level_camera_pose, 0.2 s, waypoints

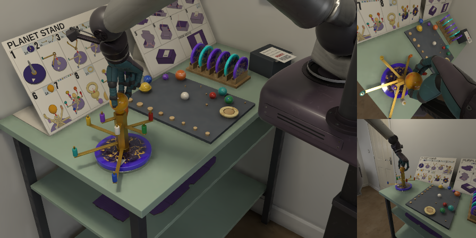R -153 578 947, -7 97 -24, 28 26 92, 41, tips 14 19 124, 24 75 125, 6 75 125, -10 43 56, -22 42 51. Base. Camera 764, 0 56 83, 100 0 0
R462644487493597476528526592041t500500500i500500500m500500500r500500500l500500500 B500500500

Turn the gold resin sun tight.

R462645487478597489587524542026t504524494i499490498m499490497l501499501
